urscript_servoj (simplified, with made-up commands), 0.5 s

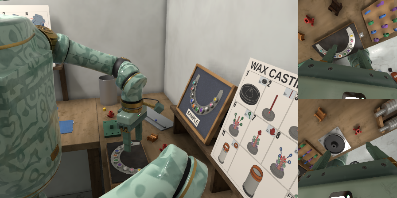R joints 61 59 -58 103 112 -116 81, 456 -342 962, 0 0 -100, -8 -100 0, 110. L joints 70 26 -77 115 112 -125 101, 379 68 958, 1 0 -100, -45 -89 0, 62. Torso joints 367. Base. Camera 417 -594 1394, 2 92 -39, 100 -1 1
right: servoj([1.0576, 1.0335, -1.0131, 1.7963, 1.9597, -2.0281, 1.4174])
right: rq_move(0)
left: servoj([1.2184, 0.4478, -1.3455, 2.0044, 1.9591, -2.1730, 1.7699])
left: rq_move(110)
set_torso([0.367])
set_base([0.000, 0.000, 0.0000])

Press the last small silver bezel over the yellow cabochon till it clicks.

right: servoj([1.0577, 1.0335, -1.0135, 1.7971, 1.9593, -2.0284, 1.4183])
left: servoj([1.2207, 0.5242, -1.3494, 2.1057, 1.9823, -2.1724, 1.8008])
left: rq_move(94)
set_base([0.000, 0.000, -0.0003])
